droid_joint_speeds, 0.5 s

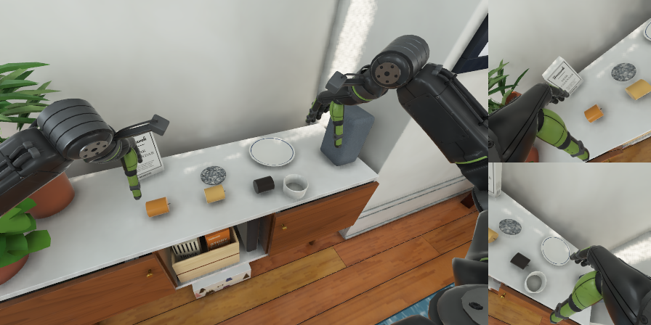R joints 52 69 -23 110 68 -90 27, 479 -383 277, 0 0 -100, 100 0 0, 96, tips 15 -12 123, 21 106 124, 4 106 125, -13 107 122, -28 104 102. L joints 78 29 -65 107 48 -99 66, 525 79 230, 0 0 -100, -100 0 0, 96, tips 15 12 123, 21 -106 124, 4 -106 125, -13 -107 122, -28 -104 102. Torso joints 135. Camera 111 -30 593, 69 -26 -68, -35 -94 0

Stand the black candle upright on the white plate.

[-0.02, 0.03, 0.02, 0.03, 0.02, 0.00, 0.02, 0.00, 0.000, 0.000, 0.000, 0.004, 0.000, 0.000, 0.002, 0.000, 0.000, 0.000, -0.084, -0.012, 0.004, -0.048, 0.014, 0.00, 0.00, 0.00, 0.03, 0.00, -0.02, 0.02, 0.00, 0.000, 0.000, 0.000, 0.000, 0.000, 0.000, 0.000, 0.000, 0.000, 0.000, 0.000, 0.000, 0.000, 0.000, 0.000, 0.000]
